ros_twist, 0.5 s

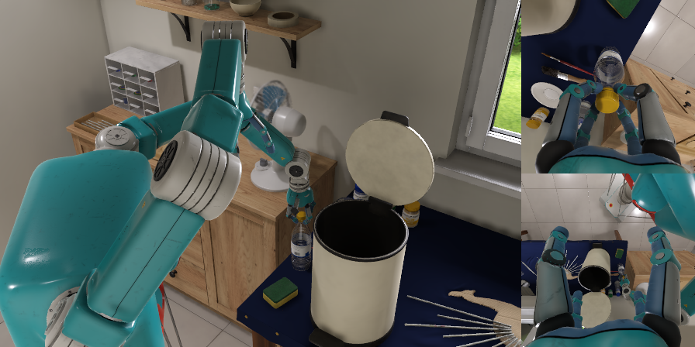R 290 11 1491, 0 0 -100, 0 100 0, 126, tips 0 -73 123, 72 0 123, 0 72 123, -72 0 123. L 526 447 954, 8 7 -99, -92 -39 -10, 27, tips 0 19 124, 19 0 124, 0 -21 124, -19 0 124. Camera 225 -846 2023, 11 82 -56, 99 -15 -3

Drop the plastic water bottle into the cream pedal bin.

right_twist: {linear: {x: 0.000, y: 0.000, z: 0.000}, angular: {x: 0.00, y: 0.00, z: 0.00}}
right_gripper: {position: 0.126}
right_thumb: {thumb_x: 0.000, thumb_y: 0.000, thumb_z: 0.000}
right_index: {index_x: 0.000, index_y: 0.000, index_z: 0.000}
right_middle: {middle_x: 0.000, middle_y: 0.000, middle_z: 0.000}
right_ring: {ring_x: 0.000, ring_y: 0.000, ring_z: 0.000}
left_twist: {linear: {x: 0.002, y: -0.002, z: 0.054}, angular: {x: 0.00, y: 0.00, z: 0.00}}
left_gripper: {position: 0.007}
left_thumb: {thumb_x: 0.000, thumb_y: -0.022, thumb_z: -0.008}
left_index: {index_x: -0.025, index_y: 0.000, index_z: -0.011}
left_middle: {middle_x: 0.000, middle_y: 0.029, middle_z: -0.011}
left_ring: {ring_x: 0.017, ring_y: 0.000, ring_z: -0.011}
